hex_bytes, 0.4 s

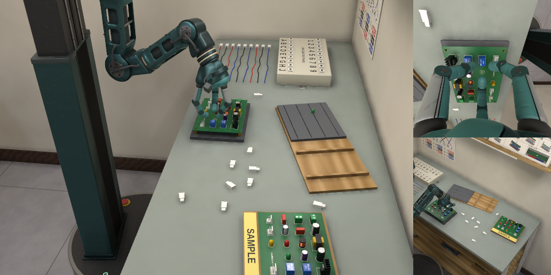R -5 642 1119, -1 100 -3, -78 1 62, 29, tips 0 -23 152, 20 11 152, -20 11 152. Base. Camera 715, -2 55 84, 100 4 0

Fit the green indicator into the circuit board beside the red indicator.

57A5F36EA8067DF7E5E088008598017BC7DF8018557D7802800800800
